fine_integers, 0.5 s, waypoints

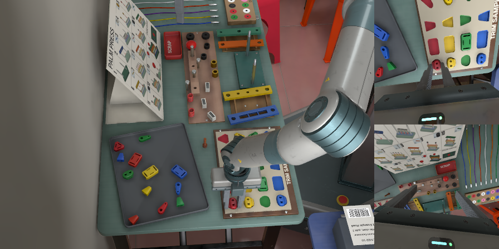R 596 85 977, 0 0 -100, 0 -100 0, 128. L 285 608 746, 0 0 -100, -93 -38 0, 26. Camera 170 1288 2029, 21 -57 -80, -95 -32 -2
59624,8535,97712,31398,-11,-35,12800,28466,60785,74566,-26079,17506,-40,2645

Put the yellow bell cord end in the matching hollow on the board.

59661,8516,97687,31405,-18,-28,12800,28476,60808,75493,-26090,17498,-36,4145
